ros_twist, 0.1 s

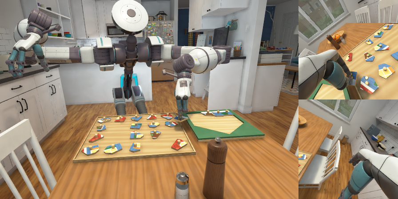R 519 -538 312, 0 1 -100, 82 -57 0, 119, tips 21 -14 152, 30 130 154, 6 130 155. L 739 94 83, 0 0 -100, -93 37 0, 0, tips 22 -43 153, 25 -71 155, 9 -54 83. Base. Camera 1424 -269 407, -91 28 -31, 30 95 -4

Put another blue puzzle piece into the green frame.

right_twist: {linear: {x: 0.000, y: 0.000, z: 0.000}, angular: {x: 0.00, y: 0.00, z: 0.00}}
right_gripper: {position: 0.119}
right_thumb: {thumb_x: 0.000, thumb_y: 0.000, thumb_z: 0.000}
right_index: {index_x: 0.000, index_y: 0.000, index_z: 0.000}
right_middle: {middle_x: 0.000, middle_y: 0.000, middle_z: 0.000}
left_twist: {linear: {x: -0.195, y: 0.235, z: 0.003}, angular: {x: 0.03, y: 0.00, z: 1.40}}
left_gripper: {position: 0.000}
left_thumb: {thumb_x: 0.002, thumb_y: -0.022, thumb_z: 0.001}
left_index: {index_x: 0.002, index_y: 0.010, index_z: 0.000}
left_middle: {middle_x: 0.000, middle_y: -0.007, middle_z: -0.011}
cmd_vel: {linear: {x: 0.000, y: 0.000}, angular: {z: 0.00}}
